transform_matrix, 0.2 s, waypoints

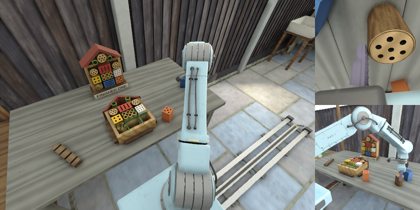R 540 -425 81, 0 0 -100, -99 -17 0, 72. Base. Camera 7 143 716, 57 -35 -74, -53 -85 0
matrix: 0.171 -0.985 -0.001 0.540 -0.985 -0.171 -0.004 -0.425 0.003 0.002 -1.000 0.081; gripper: 0.072
base: 0.000 0.000 0.000

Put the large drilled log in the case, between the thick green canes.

gripper: 0.044
